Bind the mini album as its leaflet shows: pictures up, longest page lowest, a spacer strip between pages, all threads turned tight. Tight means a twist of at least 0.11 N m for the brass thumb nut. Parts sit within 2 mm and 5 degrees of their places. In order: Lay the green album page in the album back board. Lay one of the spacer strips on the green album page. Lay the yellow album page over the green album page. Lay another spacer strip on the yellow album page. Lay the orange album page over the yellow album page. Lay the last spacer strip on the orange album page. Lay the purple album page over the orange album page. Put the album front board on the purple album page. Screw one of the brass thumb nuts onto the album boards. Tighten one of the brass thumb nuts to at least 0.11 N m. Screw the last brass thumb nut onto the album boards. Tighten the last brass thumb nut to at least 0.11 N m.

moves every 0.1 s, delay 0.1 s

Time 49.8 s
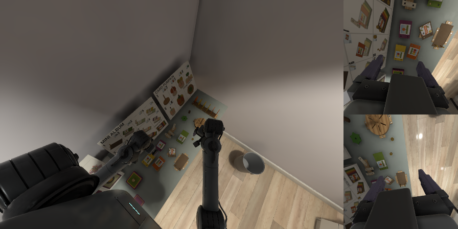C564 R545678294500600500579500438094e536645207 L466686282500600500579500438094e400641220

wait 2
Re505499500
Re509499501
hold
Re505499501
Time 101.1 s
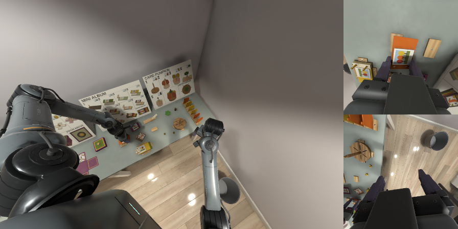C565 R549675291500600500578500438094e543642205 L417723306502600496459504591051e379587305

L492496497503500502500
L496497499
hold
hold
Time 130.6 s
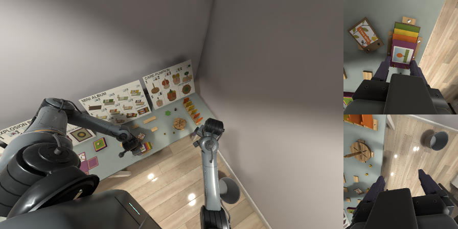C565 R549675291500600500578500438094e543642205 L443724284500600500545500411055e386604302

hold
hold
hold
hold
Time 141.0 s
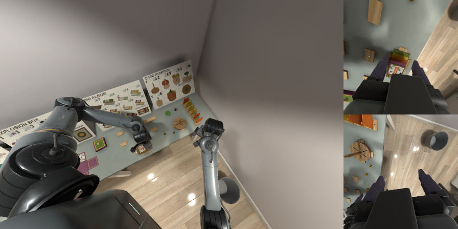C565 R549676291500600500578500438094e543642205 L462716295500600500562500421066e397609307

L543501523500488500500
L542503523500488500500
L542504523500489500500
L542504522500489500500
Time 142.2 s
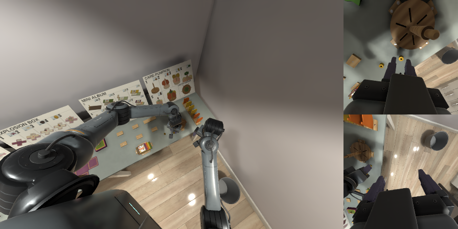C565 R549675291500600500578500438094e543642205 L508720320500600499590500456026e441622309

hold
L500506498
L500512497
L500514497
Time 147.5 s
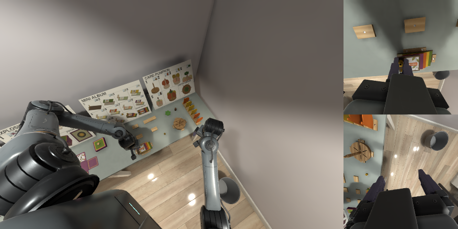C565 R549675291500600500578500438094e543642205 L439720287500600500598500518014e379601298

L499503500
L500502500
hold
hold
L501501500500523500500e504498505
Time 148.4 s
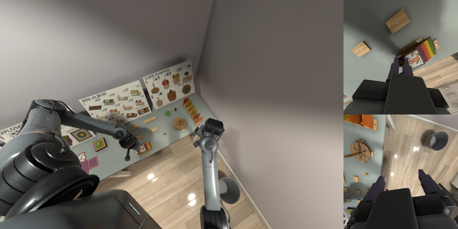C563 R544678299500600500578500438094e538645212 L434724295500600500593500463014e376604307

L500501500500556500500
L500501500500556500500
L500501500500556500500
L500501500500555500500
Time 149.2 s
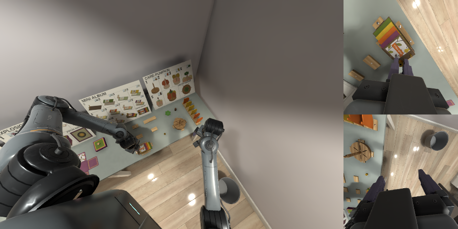C563 R544678299500600500578500438094e538645212 L434724295500600500452500412014e379602311

L500501500500556500500
L500501500500556500500
L500501500500555500500
L500501500500555500500
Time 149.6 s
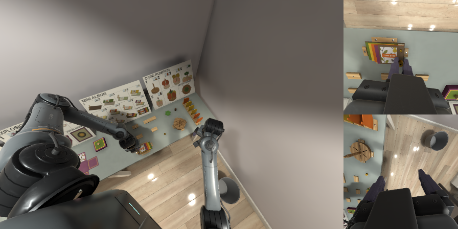C563 R544678299500600500578500438094e538645212 L434724295500600500402500478014e380602312

L500501500500556500500
L500501501500556500500e505497506
L500501501499556500500
L500501501500556500500
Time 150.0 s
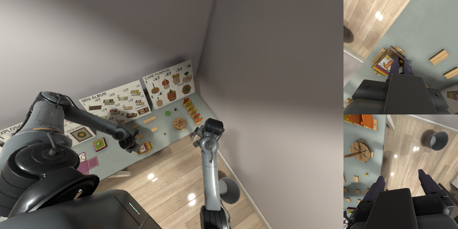C563 R544678299500600500578500438094e538645212 L434724295500600500413500549014e381600314

L500501501500555500500
L500501501500555500500
L500501501500556500500
L500501501500556500500
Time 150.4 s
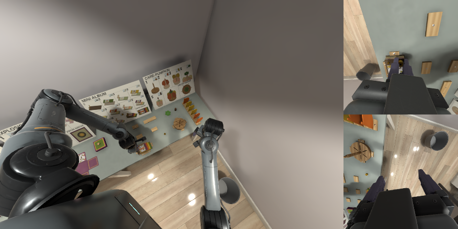C563 R544678299500600500578500438094e538645212 L434724295500600500489500599014e382600315

L500501501500552500500
L500501500500532500500
L500501500500511500500
hold
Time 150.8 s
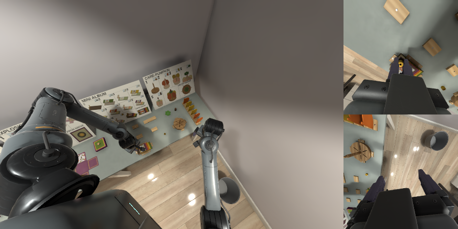C563 R544678299500600500578500438094e538645212 L434724295500600500556500583014e384599317

hold
L500501500500500500510
L500501500500500500508
hold
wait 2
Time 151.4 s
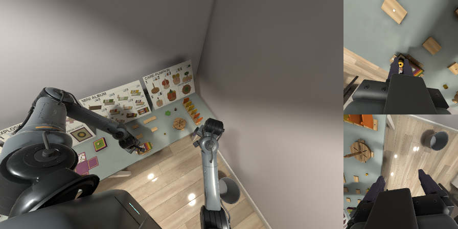C563 R544678299500600500578500438094e538645212 L434724295500600500557500582014e384599317

hold
L501500500500487500500
L501499500500465500500
L501499500500450500500e499501499
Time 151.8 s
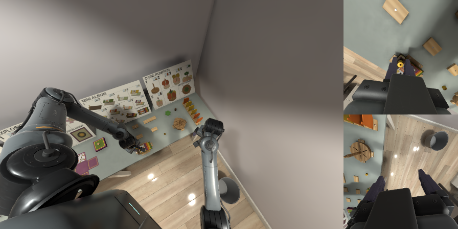C563 R544678299500600500578500438094e538645212 L434724295500600500551500586022e384599316

L500499500500445500500
L500500500500444500500
L499500499500445500500
L500500500500445500500
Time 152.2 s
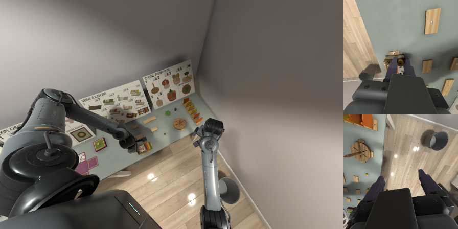C565 R549675291500600500578500438094e543642205 L439721287500600500473500596022e387597307

L500500500500445500500
L500500500500445500500
L500500500500444500500
L500500500500444500500e499501499
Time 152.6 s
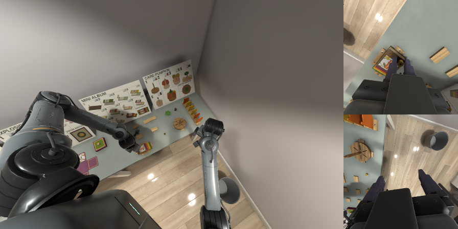C565 R549675291500600500578500438094e543642205 L439721287500600500410500544022e385598305

L500500500500445500500
L501500500500445500500
L500501500500445500500
L500501500500445500500
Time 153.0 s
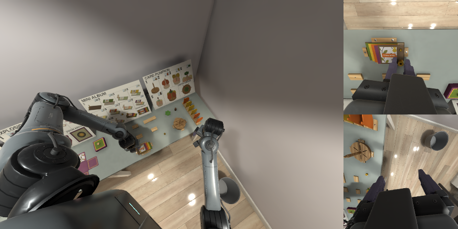C565 R549675291500600500578500438094e543642205 L439721287500600500408500462022e384598304

L500500500500445500500
L500500500500445500500
L500500500500444500500
L500500500500444500500
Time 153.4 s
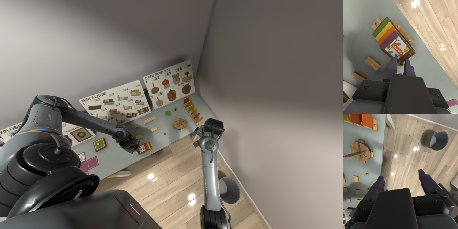C565 R549675291500600500578500438094e543642205 L439721287500600500467500406022e383600302

L500500500500445500500
L500500500499445500500e499501498
L500500500499445500500
L500500501500445500500
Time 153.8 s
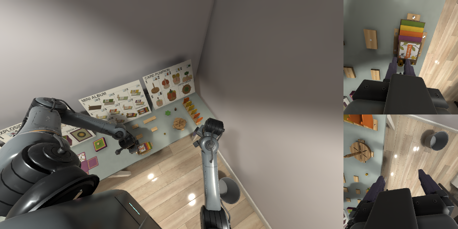C565 R549675291500600500578500438094e543642205 L439721287500600500549500413022e382600301

L500500499500444500500
L500500500500444500500
L500500500500445500500
L500500500500458500485e500501499
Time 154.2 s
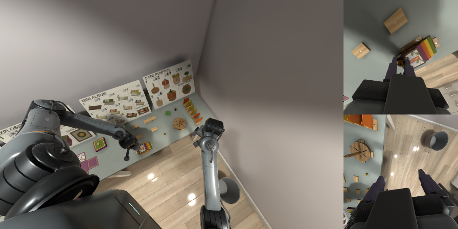C565 R549675291500600500578500438094e543642205 L439721287500600500598500479022e380601299

L500500500500480500500
hold
hold
L500500500500500500500
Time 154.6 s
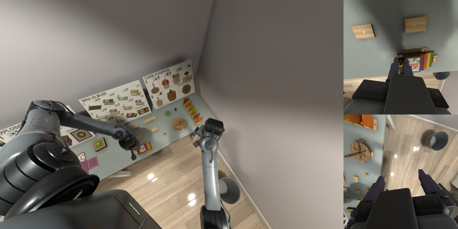C565 R549675291500600500578500438094e543642205 L439721287500600500598500518014e380602298

hold
L500500500500513500500
L500500500500535500500
L500500500500550500500
L500500500500555500500
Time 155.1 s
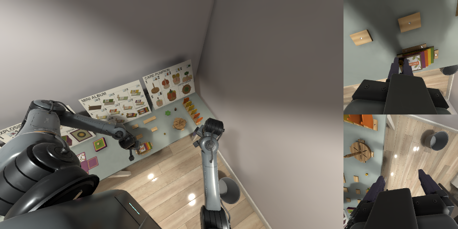C565 R549675291500600500578500438094e543642205 L439721287500600500600500493014e380601299

L500500500500555500500
L500500500500555500500
L500500500500556500500
L500500500500556500500
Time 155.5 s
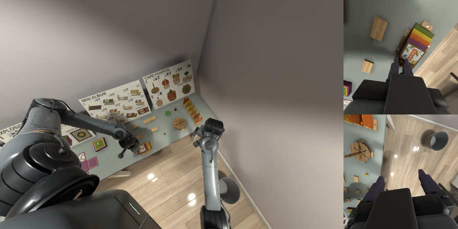C565 R549675291500600500578500438094e543642205 L439721287500600500562500421014e381601300

L500500500500555500500e504496506
L500500500500555500500
L500500500500555500500
L500500500500555500500
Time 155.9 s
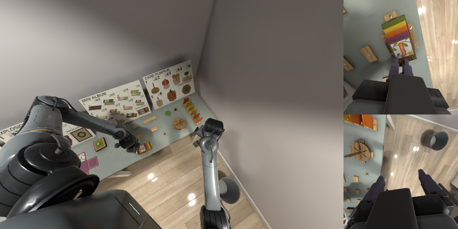C565 R549676291500600500578500438094e543642205 L439722287500600500482500402014e383600302

L500500500500556500500
L500500500500556500500
L500500500500555500500
L500500500500555500500
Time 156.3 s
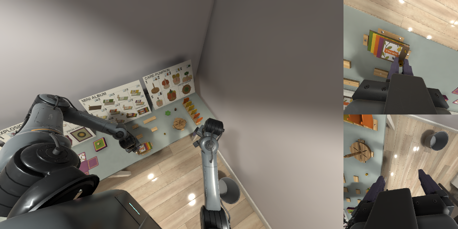C565 R549676291500600500578500438094e543642205 L439722287500600500414500449014e384599304

L500500500500555500500
L500500500500555500500e505497506
L500500501500556500500
L500500501500556500500
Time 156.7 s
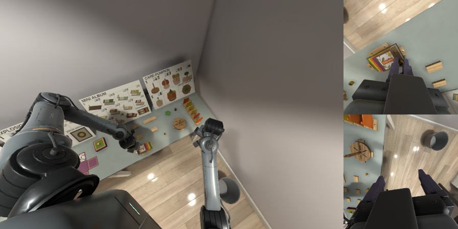C565 R549676291500600500578500438094e543642205 L439722287500600500404500530014e386598306

L500500500500555500500
L500500500500555500500
L500500500500555500500
L500500500500556500500
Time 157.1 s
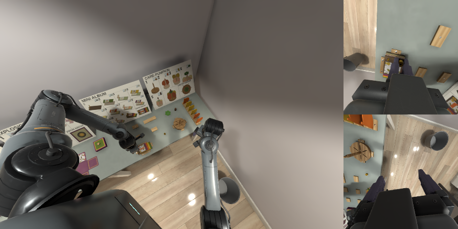C565 R549676291500600500578500438094e543642205 L439722287500600500459500591014e387598307

L500500500500556500500
L500500500500555500500
L500500500500542500500e505497506
L500500500500520500500
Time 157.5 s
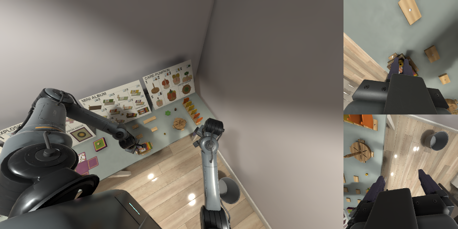C563 R544678299500600500578500438094e538645212 L434724295500600500541500591014e383599316

hold
hold
L500500500500500500510
L500500500500500500508
hold
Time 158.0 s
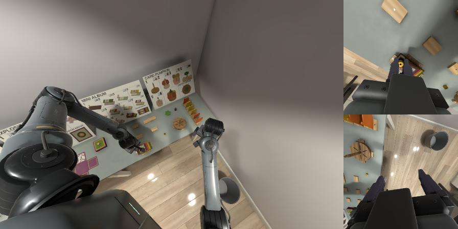C565 R549675291500600500578500438094e543642205 L439721287500600500557500582014e389596310

hold
hold
hold
L500500500500496500500
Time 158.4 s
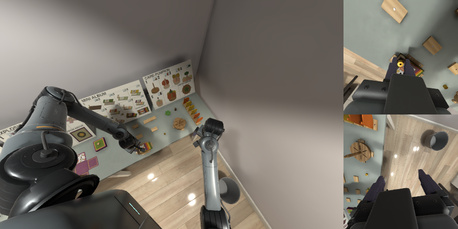C565 R549675291500600500578500438094e543642205 L439721287500600500557500582022e389596310

L500500500500477500500
L500500500500456500500
L500500500500447500500
L500500500500445500500
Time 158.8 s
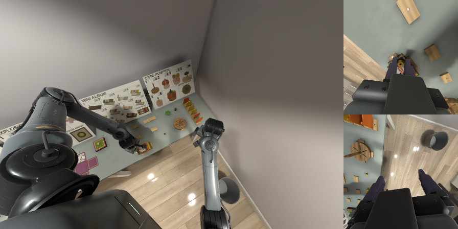C565 R549675291500600500578500438094e543642205 L439721287500600500525500597022e388597309

L500500500500444500500
L500500500500445500500
L500500500500445500500
L500500500500444500500
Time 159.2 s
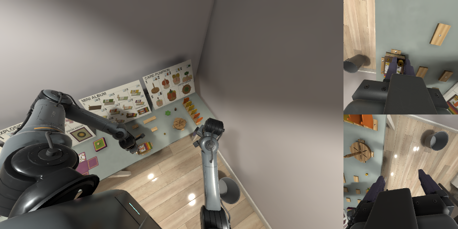C565 R549675291500600500578500438094e543642205 L439721287500600500454500589022e387598307

L500500500500444500500
L500500500500445500500
L500500500500445500500e499500499
L500500500500445500500
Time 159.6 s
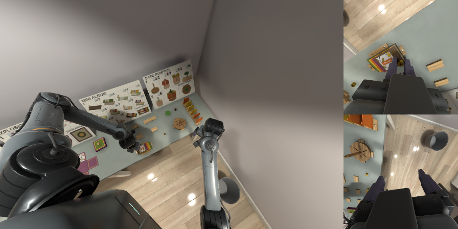C565 R549675291500600500578500438094e543642205 L439721287500600500401500514022e385599305

L501500501500445500500
L500500499499445500500
L500500499500444500500
L500500500500445500500
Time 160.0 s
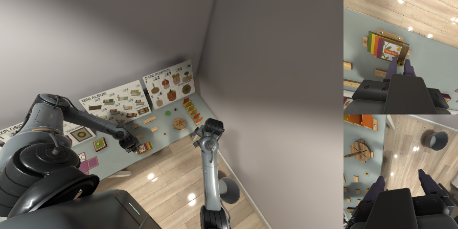C565 R549676291500600500578500438094e543642205 L439722287500600500418500443022e384599304

L500500500500445500500
L500500501500444500500
L500500500500445500500
L500500500500445500500e499501499
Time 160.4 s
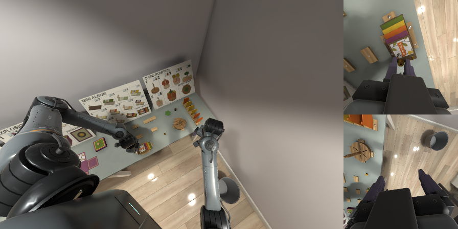C565 R549676291500600500578500438094e543642205 L439722287500600500499500400022e382600301

L500500500500445500500
L500499501500445500500
L499500499500445500500
L500500499500444500500
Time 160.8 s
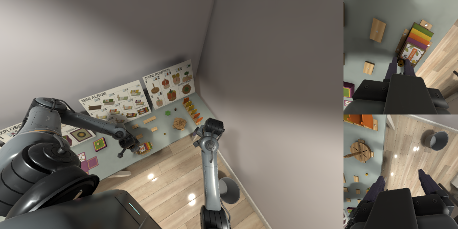C565 R549675291500600500578500438094e543642205 L439721287500600500574500432022e381601300

L501500500500444500500
L500500501500449500485
L500500500500469500500
L500500500500489500500
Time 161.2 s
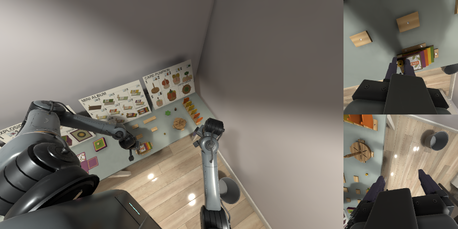C565 R549675291500600500578500438094e543642205 L439721287500600500600500508022e380602298

hold
hold
hold
L500500500500504500500
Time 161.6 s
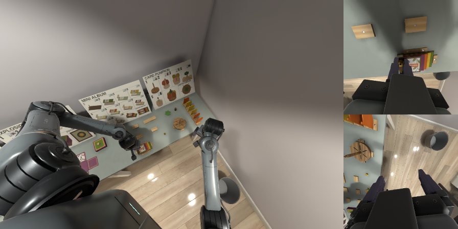C565 R549675291500600500578500438094e543642205 L439721287500600500598500518014e380602298

L500500500500523500500
L500500500500544500500
L500500500500554500500e505496507
L500500500500555500500
